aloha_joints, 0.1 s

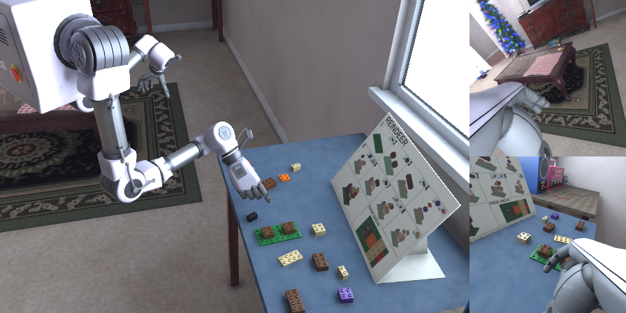R joints -9 2 99 -39 -87 127, 370 -412 805, 40 -15 -91, -45 -89 -5, 43, tips 15 7 124, 24 85 126, 5 43 74, -11 40 66, -27 38 59. L joints 18 -1 96 140 104 -98, 520 273 865, 13 1 -99, 4 -100 0, 96, tips 15 12 123, 26 -105 124, 5 -106 125, -16 -106 122, -40 -102 103. Torso joints 493. Base. Camera -391 -1037 1664, 58 56 -59, 68 -73 -2
[0.311, -0.021, 1.668, 2.444, 1.819, -1.715, 1.00, 0.015, 0.012, 0.123, 0.026, -0.105, 0.124, 0.005, -0.106, 0.125, -0.016, -0.106, 0.122, -0.040, -0.102, 0.103, -0.152, 0.040, 1.720, -0.676, -1.523, 2.215, 0.44, 0.015, 0.007, 0.124, 0.024, 0.085, 0.126, 0.005, 0.043, 0.074, -0.011, 0.040, 0.066, -0.027, 0.038, 0.059, 0.493, 0.000, 0.000, 0.000]

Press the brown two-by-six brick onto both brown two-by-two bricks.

[0.311, -0.022, 1.668, 2.445, 1.819, -1.714, 1.00, 0.015, 0.012, 0.123, 0.026, -0.105, 0.124, 0.005, -0.106, 0.125, -0.016, -0.106, 0.122, -0.040, -0.102, 0.103, -0.114, -0.055, 1.666, -0.775, -1.413, 2.164, 0.44, 0.015, 0.007, 0.125, 0.024, 0.085, 0.126, 0.005, 0.043, 0.074, -0.012, 0.040, 0.065, -0.027, 0.038, 0.059, 0.493, 0.000, 0.000, 0.000]
